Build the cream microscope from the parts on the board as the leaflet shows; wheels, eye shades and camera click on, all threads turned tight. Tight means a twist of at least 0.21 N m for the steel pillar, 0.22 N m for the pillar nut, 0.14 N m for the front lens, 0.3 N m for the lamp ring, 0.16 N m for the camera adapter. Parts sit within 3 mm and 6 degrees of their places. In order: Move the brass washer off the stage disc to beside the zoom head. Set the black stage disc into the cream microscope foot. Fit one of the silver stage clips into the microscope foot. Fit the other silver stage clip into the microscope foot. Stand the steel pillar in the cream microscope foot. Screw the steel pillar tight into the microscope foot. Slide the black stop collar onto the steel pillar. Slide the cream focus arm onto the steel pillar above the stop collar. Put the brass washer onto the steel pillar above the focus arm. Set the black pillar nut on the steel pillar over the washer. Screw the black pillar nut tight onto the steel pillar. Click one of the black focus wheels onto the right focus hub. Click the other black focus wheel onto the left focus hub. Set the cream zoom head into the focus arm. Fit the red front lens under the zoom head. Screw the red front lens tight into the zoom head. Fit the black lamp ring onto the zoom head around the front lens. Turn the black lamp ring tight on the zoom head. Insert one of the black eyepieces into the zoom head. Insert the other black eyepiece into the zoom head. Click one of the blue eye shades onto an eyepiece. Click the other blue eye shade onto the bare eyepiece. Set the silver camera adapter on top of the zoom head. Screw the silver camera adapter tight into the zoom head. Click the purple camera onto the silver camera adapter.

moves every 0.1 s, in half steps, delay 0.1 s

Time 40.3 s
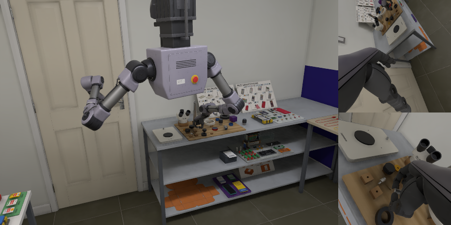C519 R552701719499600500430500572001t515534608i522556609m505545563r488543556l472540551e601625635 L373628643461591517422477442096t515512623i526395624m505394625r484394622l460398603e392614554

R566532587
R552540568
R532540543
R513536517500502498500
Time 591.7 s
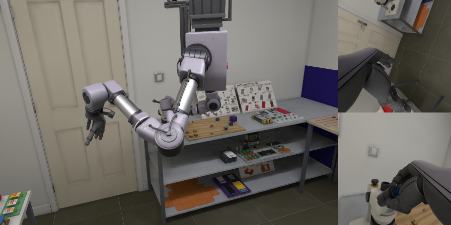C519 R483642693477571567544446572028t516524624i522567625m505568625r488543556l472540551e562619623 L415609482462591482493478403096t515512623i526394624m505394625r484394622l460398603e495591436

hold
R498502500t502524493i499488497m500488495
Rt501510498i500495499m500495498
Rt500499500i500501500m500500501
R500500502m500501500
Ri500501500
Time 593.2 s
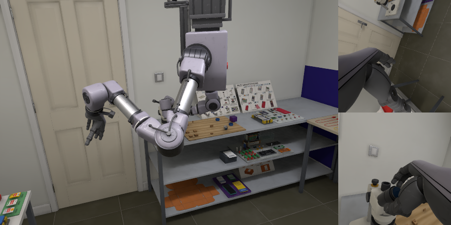C519 R483642693477571567544446572050t515514624i523579625m505579625r489541565l473538558e561619623 L415609482462591482493478403096t515512623i526394624m505394625r484394622l460398603e495591436

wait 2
R500500498
R504492493
R505482485
R509472473
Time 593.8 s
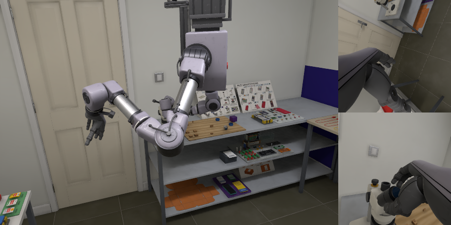C519 R483640692477571567544446572050t515514624i523579625m505579625r489540566l473538559e562619622 L415609482462591482493478403096t515512623i526394624m505394625r484394622l460398603e495591436

R511462466
R510444469
R506422479
R504430491
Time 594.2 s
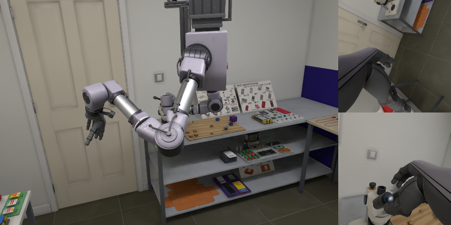C519 R486630685477571567544446572050t515514624i523579625m505579625r489540566l473538559e564619618 L415609482462591482493478403096t515512623i526394624m505394625r484394622l460398603e495591436

R500450498
R500474500
hold
R500500500
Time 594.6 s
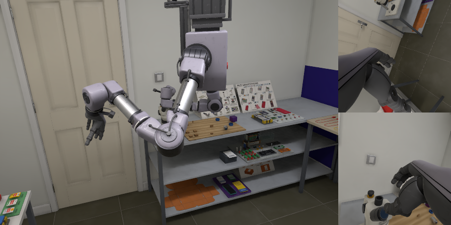C519 R486620684477571567544446572050t515514624i523579625m505579625r489540566l473538559e564619619 L415609482462591482493478403096t515512623i526394624m505394625r484394622l460398603e495591436

hold
hold
B500496498
B499487494
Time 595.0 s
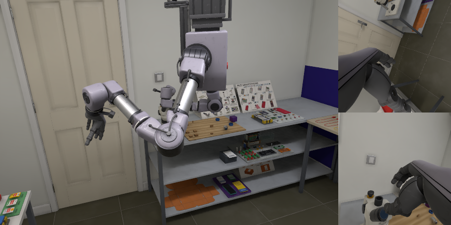C519 R486621685478571567544446572050t515514624i523579625m505579625r489540566l473538559e564619620 L415609483462591482493477403096t515512623i526394624m505394625r484394622l460398603e495591436

B497475489
B495463484
B494454479
B493447476
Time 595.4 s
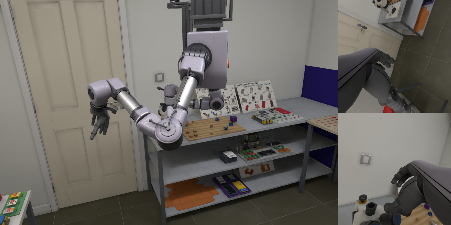C519 R497621701481571568547446570050t515514624i523579625m505579625r489540566l473538559e572619633 L416609503461591484489478403096t515512623i526394624m505394625r484394622l460398603e494591453

B492442474
B491437472
B491436471
B491436471
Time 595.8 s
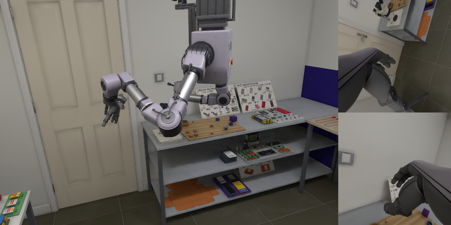C519 R520621731487571569553446565050t515514624i523579625m505579625r489540566l473538559e588619656 L422609540460591487481477405096t515512623i526394624m505394625r484394622l460398603e495591483

B492440473
B492444475
B493451478
B495459481
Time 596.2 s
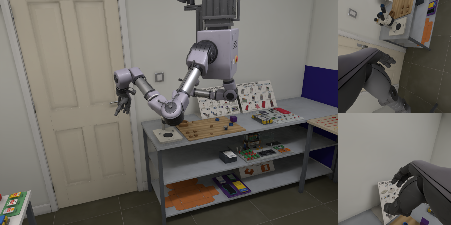C519 R542620755492571570558446561050t515514624i523579625m505579625r489540566l473538559e605619675 L430609573459591490473477406096t515512623i526394624m505394625r484394622l460398603e499591510

B497471486
B498482492
hold
hold
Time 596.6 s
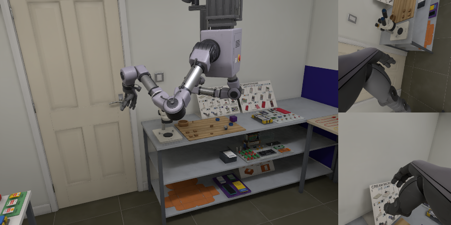C519 R551620764494571570559446560050t515514624i523579625m505579625r489540566l473538559e611619682 L434609585459591491471478407096t515512623i526394624m505394625r484394622l460398603e501591520

hold
hold
hold
hold
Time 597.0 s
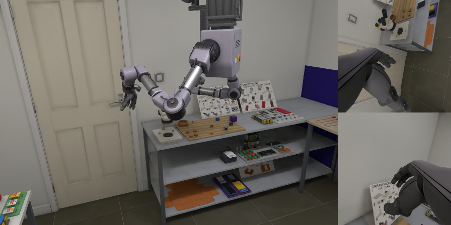C519 R550621763494571570559446560050t515514624i523579625m505579625r489540566l473538559e610619682 L434609584459591491471478407096t515512623i526394624m505394625r484394622l460398603e500591520

hold
R513518507494498499500t500498500i500503500m500502500
R525540515488494498500
R546566526481490494500i500502500
R559588532475486493500
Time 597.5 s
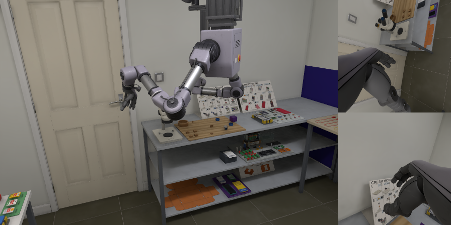C519 R556629767493577564556450566053t515513624i524581625m505581625r489540566l473538559e619615687 L434609584459591491471478407096t515512623i526394624m505394625r484394622l460398603e500591520

R568600536471486490500
R568602536471486490500
R568602536471486492500
R568602536469486492500
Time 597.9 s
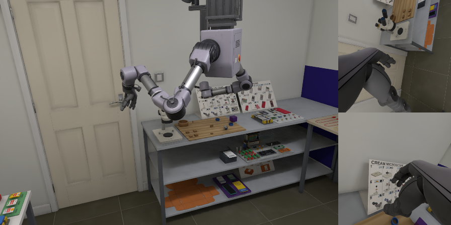C519 R570652774492589546544462581054t515512624i524581625m505581625r489540566l473538559e636603699 L434609584459591491471478407096t515512623i526394624m505394625r484394622l460398603e500591520

R568604538469486492500
R568604538469484492500
R566600538471484492500
R566600538471486492500
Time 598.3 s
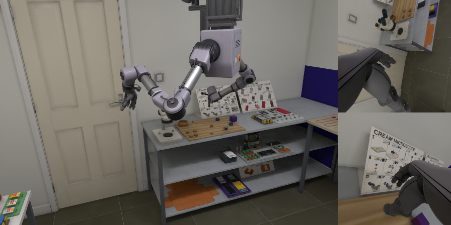C519 R585676782495597523532480592054t515512624i524581625m505581625r489540566l473538559e640596707 L434609584459591491471478407096t515512623i526394624m505394625r484394622l460398603e500591520

R566602538471486492500
R562596535473486493500
R548574526479490494500
R531550518487492495500
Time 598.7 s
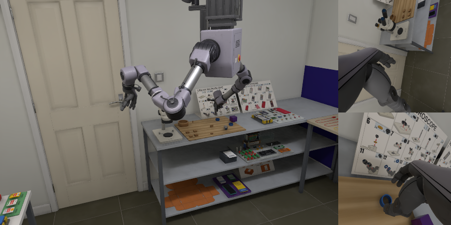C519 R599696789499600503523497597054t515512624i524581625m505581625r489540566l473538559e633600710 L434609584458591491471478407096t515512623i526394624m505394625r484394622l460398603e500591520

R513524509495496497500
hold
hold
hold
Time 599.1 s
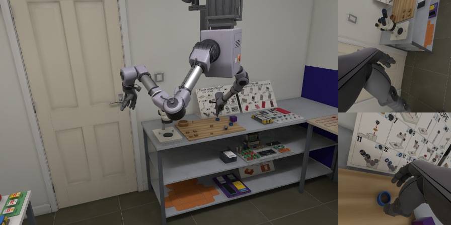C519 R601699790500600500521500598054t515512624i524581625m505581625r489540566l473538559e630601710 L434609584458591491471478407096t515512623i526394624m505394625r484394622l460398603e500591520

hold
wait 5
R498516500498500500500
R498530500
R496536499
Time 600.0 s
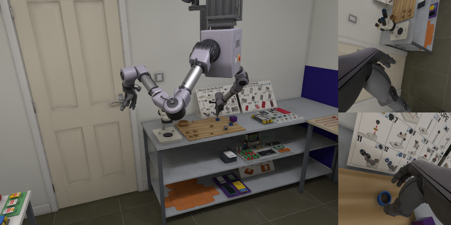C519 R600702790500600500521500598054t515512624i524581625m505581625r489540566l473538559e627604710 L434609584458591491471478407096t515512623i526394624m505394625r484394622l460398603e500591520

R500538500
R500534500
R500526500
R500516500
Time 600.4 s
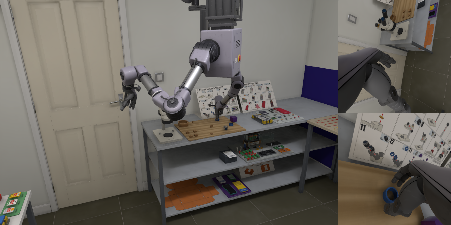C519 R600709790500600499521500598054t515512624i524581625m505581625r489540566l473538559e619608709 L434609584458591491471477407096t515512623i526394624m505394625r484394622l460398603e500591520

hold
R500500500
hold
hold
Rt500503500i500498500m500498500
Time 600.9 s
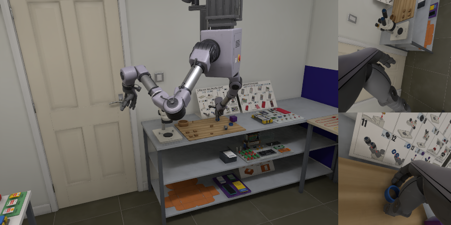C519 R600711790500600500521500598053t515513624i524581625m505581625r489540566l473538559e618609709 L434609584459591491471478407096t515512623i526394624m505394625r484394622l460398603e500591520

Rt500506500i500495500m500495500
hold
Rt500505500i500495500m500495500
Rt500504500i500495500m500495500
Rt500504500i500495500m500495500
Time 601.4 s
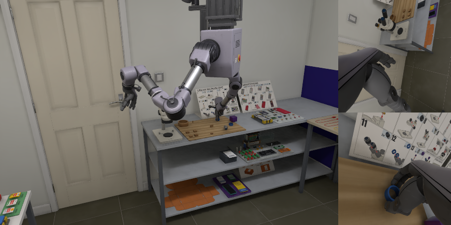C519 R600711790500600500521500598040t515519624i523575625m505574625r489540566l473538559e618609709 L434609584459591491471478407096t515512623i526394624m505394625r484394622l460398603e500591520

Rt500504500i500495500m500495500
Rt500504500i500495500m500495500
Rt500504500i500495500m500495500
Rt500499500i500495500m500501500
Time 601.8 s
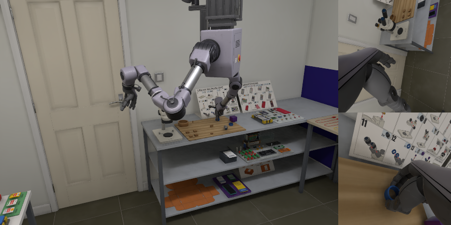C519 R600711790500600500521500598033t515522625i522569625m505570626r489540566l473538559e618609709 L434609584458591491471478407096t515512623i526394624m505394625r484394622l460398603e500591520

Rt500503499i500499499m500498499
Rt501521495i499492498m500491497r500500498l500500498
Rt503537487i499485495m500483493r500500497
Rt504537486i499482495m500482493l500500497
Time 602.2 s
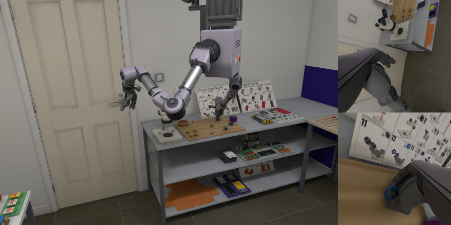C519 R600711790500600500521500598030t515524624i522568625m505569625r489540564l473538558e618609709 L434609584459591491471478407096t515512623i526394624m505394625r484394622l460398603e500591520

Rt504537485i498481494m500480492r500500497
Rr500500497l500500498
Rt505537484i498480493m500479491l500500498
Rt505538484r500500497l500500498
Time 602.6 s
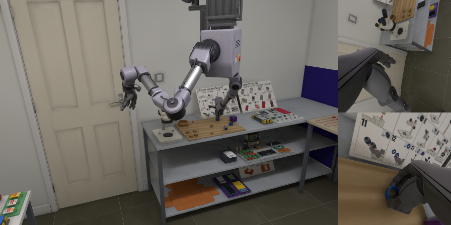C519 R600711790500600500521500598029t515525624i522568625m505570625r489540561l473538555e618609709 L434609584459591491471478407096t515512623i526394624m505394625r484394622l460398603e500591520

Ri498479493l500500498
Rt505539483m500478491r500501497l500501498
R500488500t505540482i498478492l500501498
R500470500r500501498l500501498
R504442503
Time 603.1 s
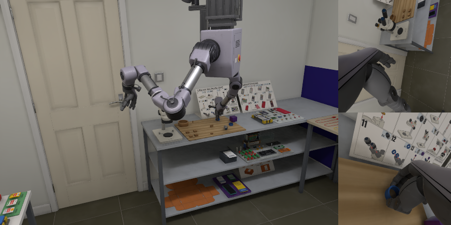C519 R600709790500600500521500598028t515525624i522567625m505569625r488541557l473538553e622607709 L434609584458591491471478407096t515512623i526394624m505394625r484394622l460398603e500591520

R502416502
R500416500t506540482m500477490r500501499l500501499
R500438498
R498464498
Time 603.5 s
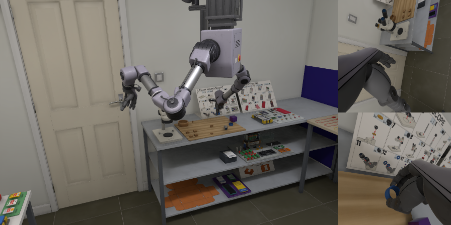C519 R600692790500600500521500598028t515525624i522567625m505569625r488542556l472539551e637595713 L434609584459591491471478407096t515512623i526394624m505394625r484394622l460398603e500591520

hold
R500498500
hold
hold
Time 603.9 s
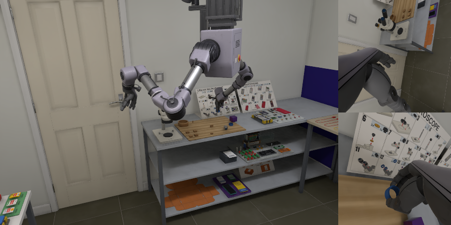C519 R600689790500600500521500598028t515525624i522567625m505569625r488542556l472540551e638593714 L434609584459591491471478407096t515512623i526394624m505394625r484394622l460398603e500591520

hold
B500502501
B498509504
B496521511
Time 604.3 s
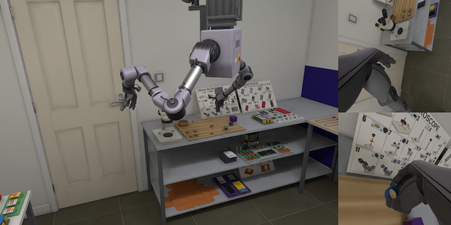C519 R599689789500600500521500598028t515525624i522567625m505569625r488542556l472540551e637593713 L433609582459591491471478407096t515512623i526394624m505394625r484394622l460398603e501591518

B493534518
R497502495502500500500 B490545524
R499502496 B488553528
B487558530
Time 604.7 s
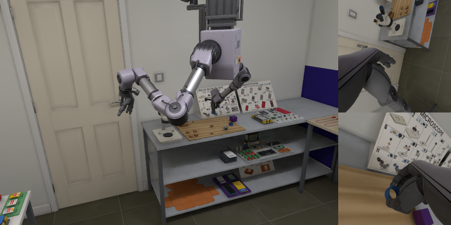C519 R584689772500600501514499599028t515525624i522567625m505569625r488542556l472540551e627593699 L433609554459591488478478405096t515512623i526394624m505394625r484394622l460398603e504591495

B487559530
B488557529
B490549526
B491540522
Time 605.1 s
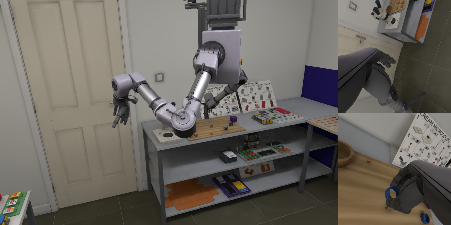C519 R565689747500600501505499600028t515525624i522567625m505569625r488542556l472540551e615593679 L434609517460591485486478404096t515512623i526394624m505394625r484394622l460398603e510591464

B494528515
B497515508
hold
hold
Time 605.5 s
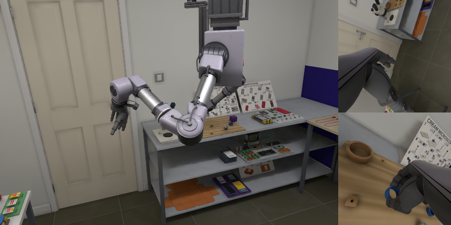C519 R559690738500600501502499600028t515525624i522567625m505569625r488542556l472540551e611593672 L435609504461591484489478403096t515512623i526394624m505394625r484394622l460398603e513591454

hold
hold
hold
hold
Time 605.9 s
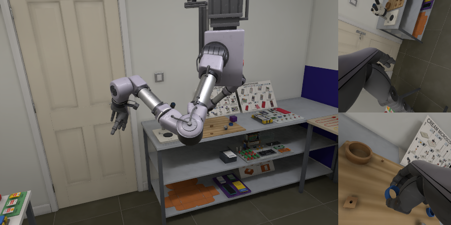C519 R560689739500600501502499600028t515525624i522567625m505569625r488542556l472540551e611593672 L435609505461591483489478403096t515512623i526394624m505394625r484394622l460398603e513591455

hold
R488484487504496499500
R475464474510492500500
R457440459516486499500
R444422446523482498500
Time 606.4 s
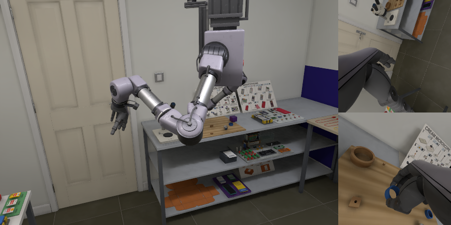C519 R554681734500600508496492600028t515525624i522567625m505569625r488542556l472540551e615590672 L435609505461591484489478403096t515512623i526394624m505394625r484394622l460398603e513591455

R435416438525480499500
R432414433527478499500
R430416433527476499500
R426416430529476500500
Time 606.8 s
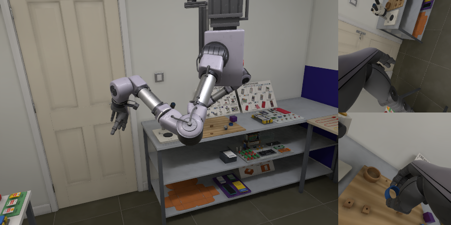C519 R540662720498596528480472594028t515525624i522567625m505569625r488542556l472540551e619590668 L435609505461591483489478403096t515512623i526394624m505394625r484394622l460398603e513591455

R426422430529476500500
R425426428529476500500
R421430425531474500500
R420434423533474500500
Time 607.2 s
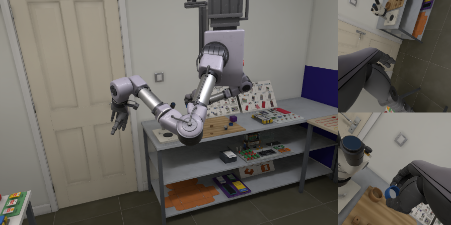C519 R524645705492587548463453580028t515525624i522567625m505569625r488542556l472540551e617603650 L435609505461591483489477403096t515512623i526394624m505394625r484394622l460398603e513591455

R418440422533472500500
R417448424533472498500
R426464442529476500500
R434484462522480500500
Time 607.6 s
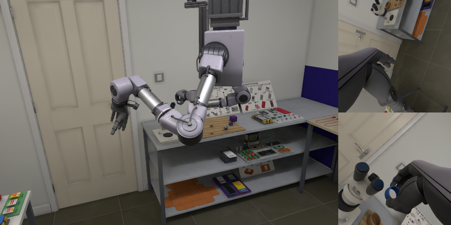C519 R507634690482574565450436559028t515525624i522567625m505569625r488542556l472540551e608613629 L435609505461590483489477403096t515512623i526394624m505394625r484394622l460398603e513591455

R457506491512486500500
R479518512
R495514515
R497506505
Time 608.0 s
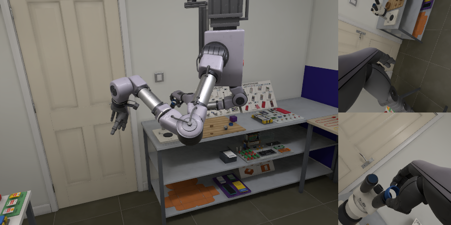C519 R501635691478570568447433552028t515525624i522567625m505569625r488542556l472540551e604615630 L435609505461591483489478403096t515512623i526394624m505394625r484394622l460398603e513591455

hold
hold
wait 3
R502500500
hold
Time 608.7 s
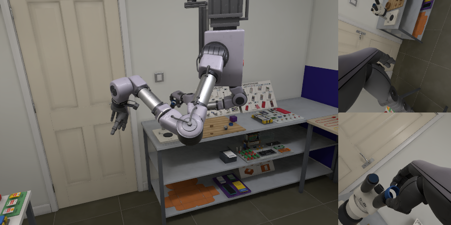C519 R501635691478571567447433552028t515525624i522567625m505569625r488542556l472540551e604615630 L435609505461591483489478403096t515512623i526394624m505394625r484394622l460398603e513591455

hold
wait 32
R500502500502500500500
R500506502509500504500
R500510502515498507500
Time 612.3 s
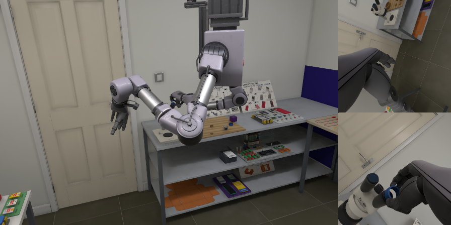C519 R501636691477568569448431550028t515525624i522567625m505569625r488542556l472540551e605614631 L435609505461591483489478403096t515512623i526394624m505394625r484394622l460398603e513591455

R500512502515496507500
R500512502511496506500
R499510504507498504500
R499508504
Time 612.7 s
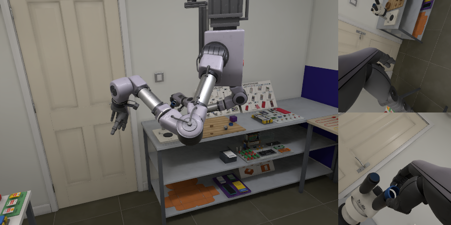C519 R500638692473561575450425543028t515525624i522567625m505569625r488542556l472540551e605614633 L435609505461591483489478403096t515512623i526394624m505394625r484394622l460398603e513591455

R497504504
R499500504498500500500
R499496504496500499500
R499496506493500496500
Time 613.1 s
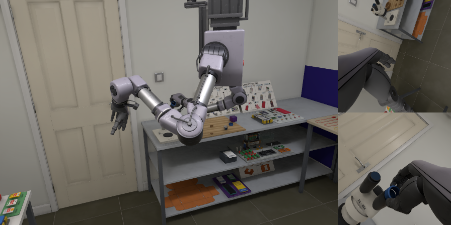C519 R500638692473562574450425544028t515525624i522567625m505569625r488542556l472540551e605614634 L435609505461591483489478403096t515512623i526394624m505394625r484394622l460398603e513591455

R499498506489500496500
R497502505488500498500
R496506507492500498500
R499504506496500497500
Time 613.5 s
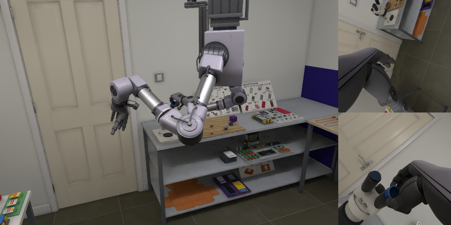C519 R500639693474568569448430549028t515525624i522567625m505569625r488542556l472540551e605614635 L435609505461591483489478403096t515512623i526394624m505394625r484394622l460398603e513591455

hold
hold
R499508506
R498512512
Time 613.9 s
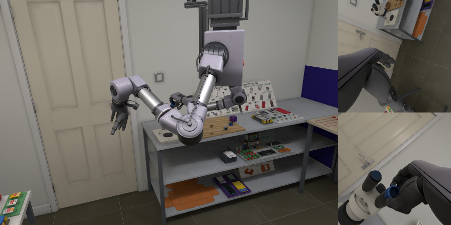C519 R500639694475568568447431549028t515525624i522567625m505569625r488542556l472540551e604614635 L435609505461591483489477403096t515512623i526394624m505394625r484394622l460398603e513591455

R497514514
R497516516i498479493m500479492r500501500l500501500
R497516514
hold
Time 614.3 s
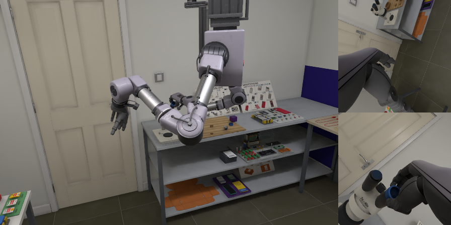C519 R499640694474568569448431549028t515525624i522567625m505569625r488543556l472540551e604614636 L435609505461591483489477403096t515512623i526394624m505394625r484394622l460398603e513591455

hold
R498510508t502524493i499488497m500488496
R499506504t500502500i500499500m500499500
R500504502t500499500i500501500m500501500
R502502500
